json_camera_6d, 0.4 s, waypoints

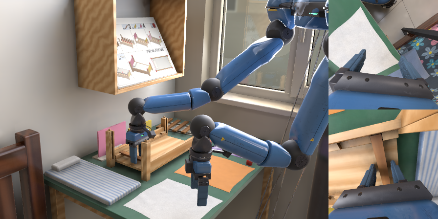R -110 203 1416, -1 96 29, -59 23 -78, 42. L 109 266 1078, -2 96 29, 10 29 -95, 94. Base. Camera 1399, 2 -96 -29
{"right": {"position": [-0.110, 0.203, 1.416], "rotation": [0.811, 0.183, -0.556, -0.585, 0.229, -0.778], "gripper": 0.042}, "left": {"position": [0.109, 0.266, 1.078], "rotation": [0.994, -0.010, 0.106, 0.104, 0.294, -0.950], "gripper": 0.094}, "base": [0.000, 0.000, 0.000]}

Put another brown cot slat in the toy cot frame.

{"right": {"position": [-0.106, 0.170, 1.411], "rotation": [0.805, 0.192, -0.561, -0.592, 0.222, -0.774], "gripper": 0.042}, "left": {"position": [0.109, 0.266, 1.078], "rotation": [0.994, -0.009, 0.106, 0.104, 0.294, -0.950], "gripper": 0.094}, "base": [0.000, 0.000, 0.000]}
